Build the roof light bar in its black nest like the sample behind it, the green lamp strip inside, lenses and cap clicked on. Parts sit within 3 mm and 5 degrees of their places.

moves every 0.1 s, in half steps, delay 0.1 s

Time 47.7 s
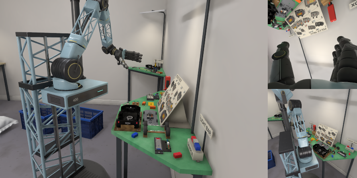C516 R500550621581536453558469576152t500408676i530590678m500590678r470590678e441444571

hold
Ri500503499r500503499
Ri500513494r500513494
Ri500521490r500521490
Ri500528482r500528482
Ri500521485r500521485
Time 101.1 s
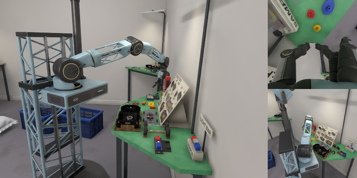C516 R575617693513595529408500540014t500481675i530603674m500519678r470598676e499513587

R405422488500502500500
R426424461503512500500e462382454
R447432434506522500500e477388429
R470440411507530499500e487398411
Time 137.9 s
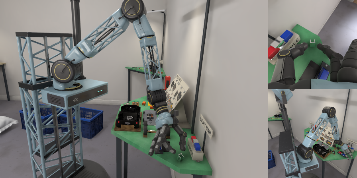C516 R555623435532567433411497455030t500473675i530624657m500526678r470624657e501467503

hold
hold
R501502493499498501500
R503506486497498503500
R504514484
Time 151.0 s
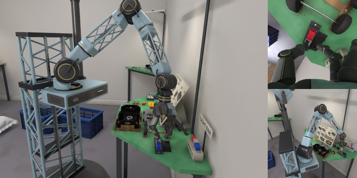C516 R542621459497599485593508535026t500474676i530624657m500524678r470624657e497464527

R506502500514488503500
R501504499
R500504500
R500504500
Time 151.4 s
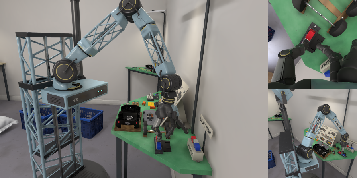C516 R543621460494600496589507546026t500474676i530625657m500524678r470624657e498463518

R500504500
R500506500
R500510500
R500516500
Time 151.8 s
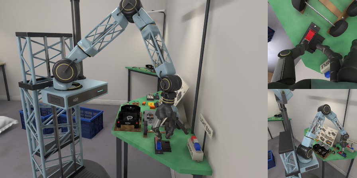C516 R543622460495600496589507545026t500474675i530625657m500524678r470624657e498463518

R500524500
R500534500t500499501
R501540501
R501542501t500498503
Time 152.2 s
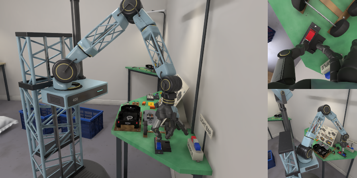C516 R543623459493600495589508545025t500476674i530625657m500524678r470624657e499465518

hold
Rt500497505
R503540503t500496505
Rt500495506
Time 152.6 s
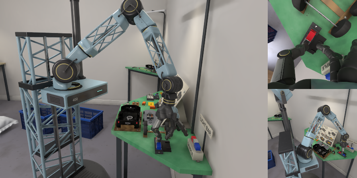C516 R543623459491599494589510545024t500477673i530625657m500524678r470624657e500466519

hold
R503534503t500494506
R501526501e500500477
R501522501t500494505
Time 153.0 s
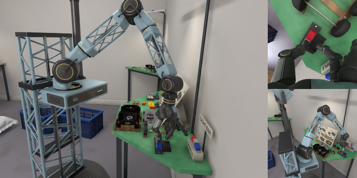C516 R543623460491599494589511545024t500476675i530625657m500524678r470624657e500466520

R500516500t500494504
R500514500t500494503
R499510501
R497508500t500494502
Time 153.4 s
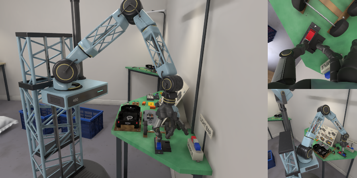C516 R543622460492600495589509545025t500475677i530625657m500524678r470624657e499465520

R497506500
R497500500t500494501
R497494500
R496480499t500496500
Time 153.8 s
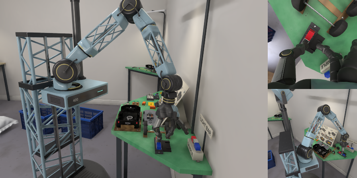C516 R543622460494600495589508545027t500473678i530625657m500524678r470624657e498464519

R496462499500500497500t500503498m500499500
R484438504499500493500t500502497m500502500
R470422510499500487500t500498498m500506500e427432515
R452414517497500480500t500493499m500510500e404420529
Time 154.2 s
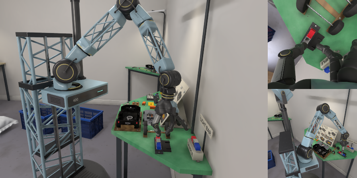C516 R542615460496600495589506545029t500471677i530625657m500524678r470624657e492458519

R439416522496500476500t500490500m500512500e391422539
R441424523496500476500t500488500m500512500e388428533
R445432519496498479500e388434510
R453446516497500483500
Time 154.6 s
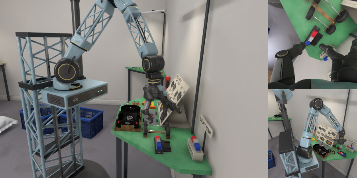C516 R531597464513599493589492545049t500463676i530625657m500535678r470624657e470442525

R462456513497500486500
R473468510499500490500
R484482504499500496500
R494494503499500499500
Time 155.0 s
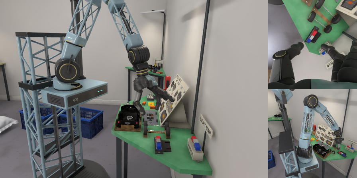C516 R523587467524597491587483546059t500458676i530625657m500540678r470624657e451431522

hold
R501500499
hold
hold
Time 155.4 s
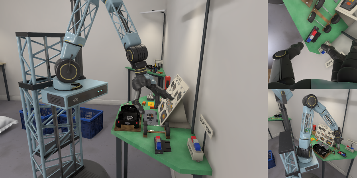C516 R523586467525596490587482546059t500458676i530625657m500540678r470624657e449431521

hold
hold
hold
hold
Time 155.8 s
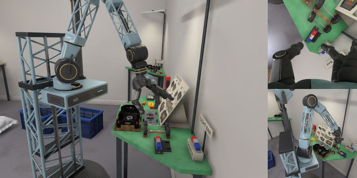C516 R523586467525596490587482546059t500458676i530625657m500540678r470624657e449431522

hold
hold
hold
hold
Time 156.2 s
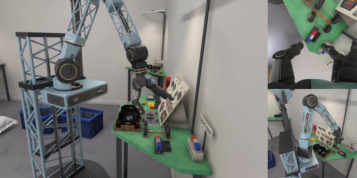C516 R523586467525596490587482546059t500458676i530625657m500540678r470624657e449431522

done
